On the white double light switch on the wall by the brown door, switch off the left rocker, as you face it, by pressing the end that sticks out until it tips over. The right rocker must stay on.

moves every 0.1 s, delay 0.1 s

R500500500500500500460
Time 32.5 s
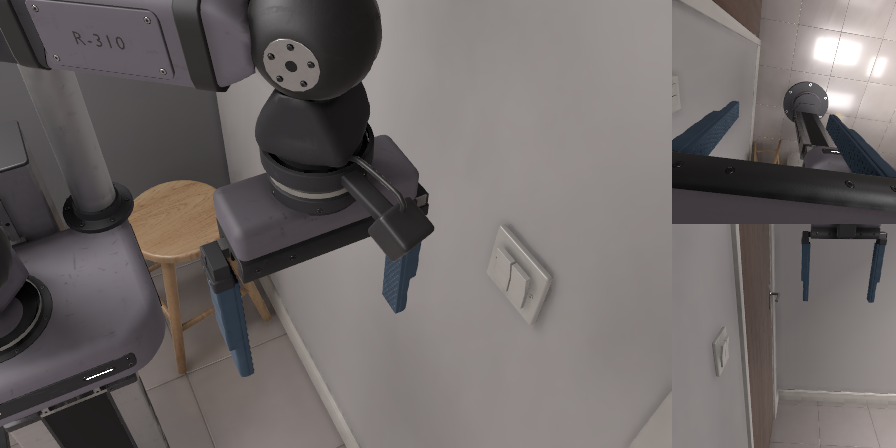C547 R499617326501600499410500456128e428562349

R502502502501500499460
R505505505502500497460
R511509511503500493460
R517514517505500488460
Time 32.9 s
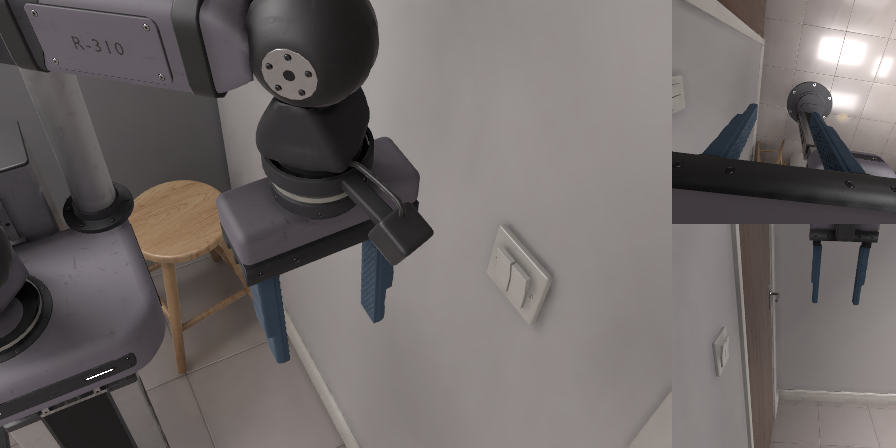C547 R501618327504600501410504456061e428561349

R521518522507500486460
R523519523508501485464
R525520523508501484500
R525520524508500483500
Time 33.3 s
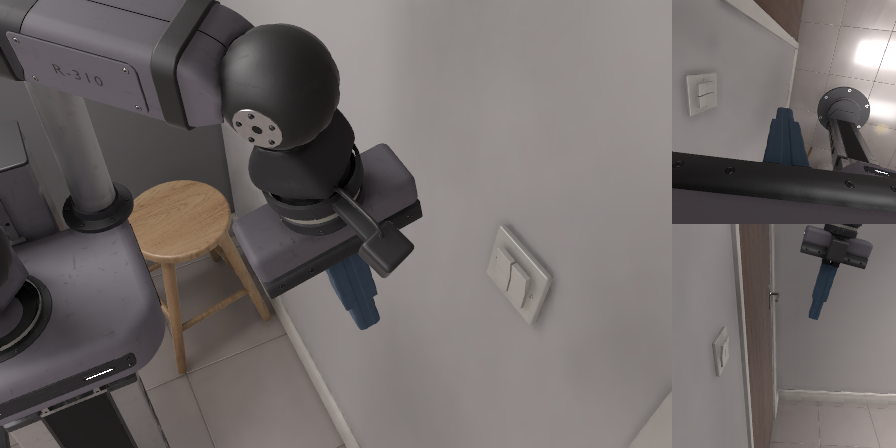C547 R511626337525596512413528458000e421559352

R524519525508500483500
R524518524508500483500
R524518524508500484500
R524518524508500484500
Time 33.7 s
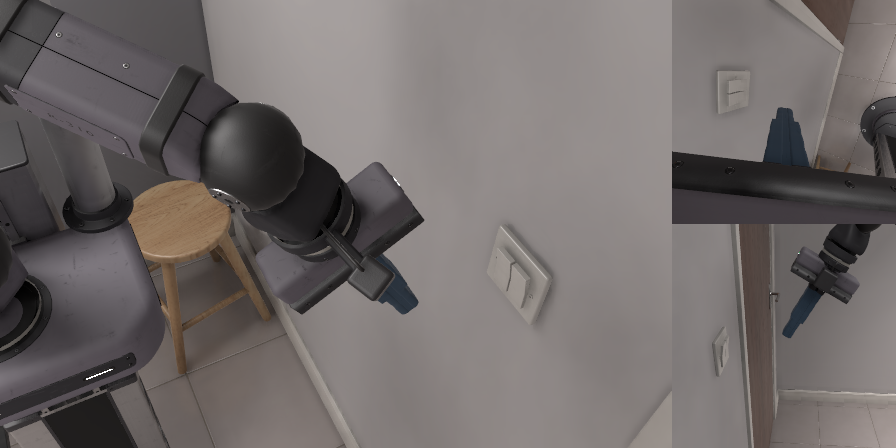C547 R521635348547585523424553463000e417558353

R523518523508500484500
R521516521508500485500
R517513516506500488500
R512509511504501491500
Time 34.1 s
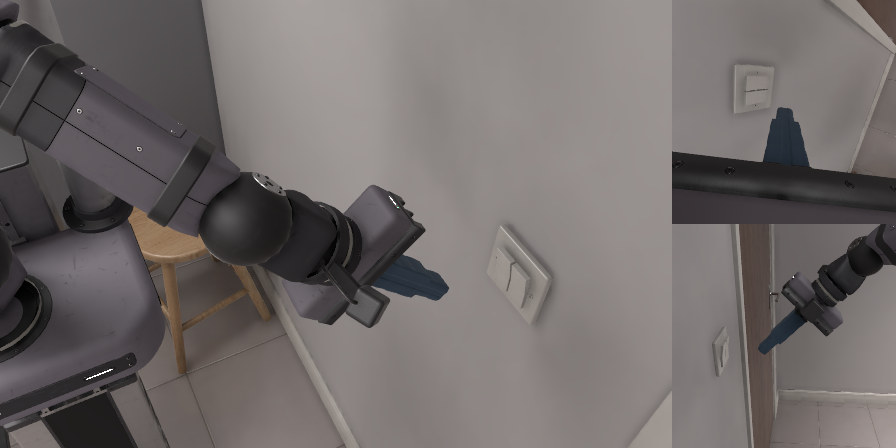C547 R531642357565569532437572470000e419559353

R506505506
hold
hold
R502499501
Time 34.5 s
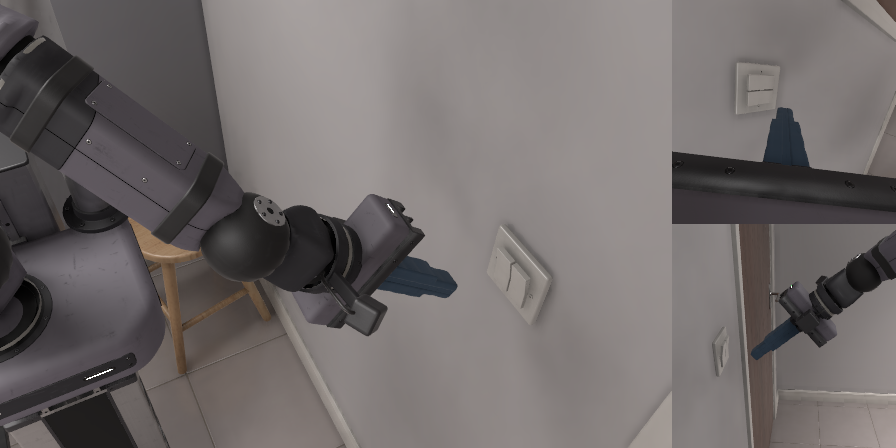C547 R533644360569565533442576472000e421559353

R510498504
R518497507
R523496510
R524496511500500499500
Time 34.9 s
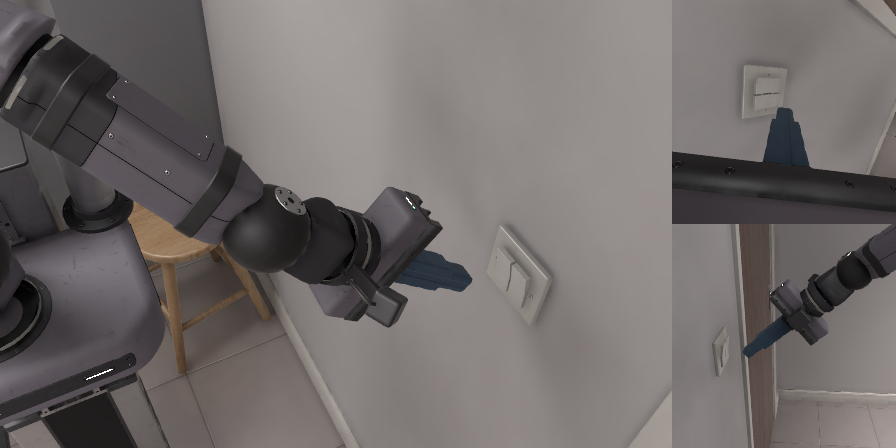C547 R539643362569565533441576472000e424560352

R520497508
R513498506
R509499504
R507499503
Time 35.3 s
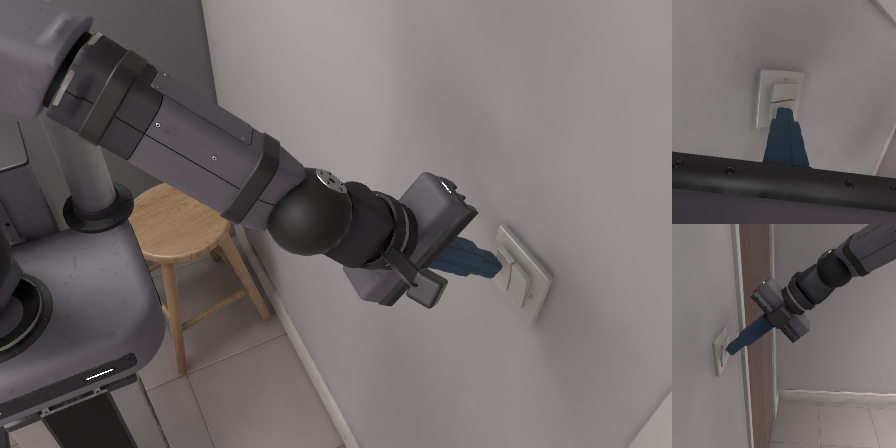C547 R546642365569564533442577472000e430562353

R505500502
R502500501
R493500497
R486500493
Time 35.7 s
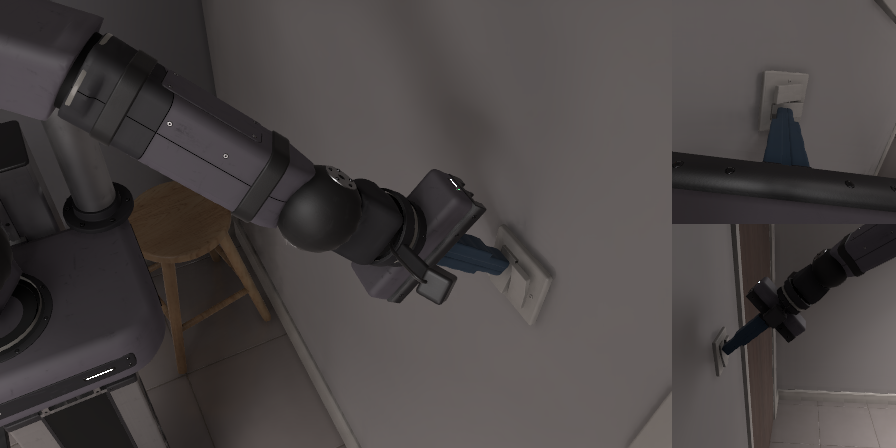C547 R548642366569564533442577472000e431562353

R489499495
hold
R500501500
hold
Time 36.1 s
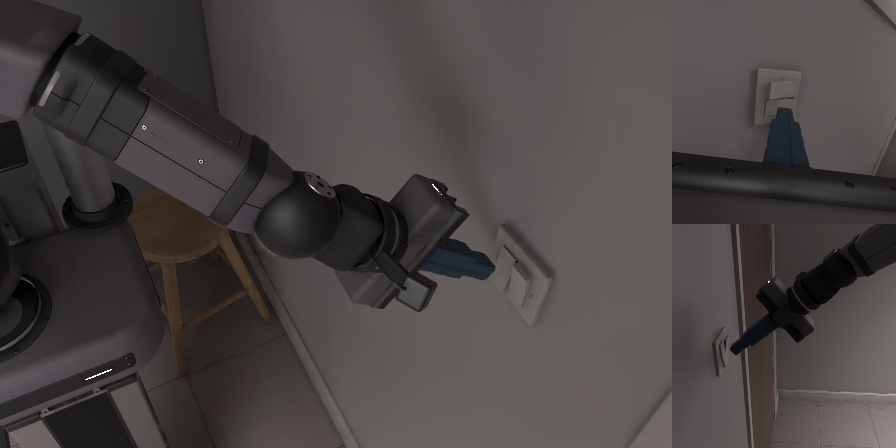C547 R544642364569564533442577472000e428561353

R498500499500500500540
R488499494500500500540
R477499489500500500540
R467500484500500500540
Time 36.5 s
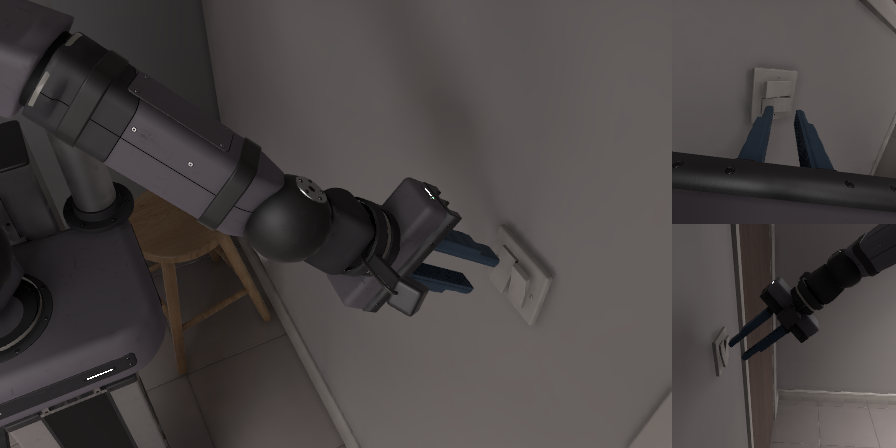C547 R541642362569564533442577472040e427561353

R462500482500499500540
R465500483500500501540
R470501486500500501540
R479501491500500501519
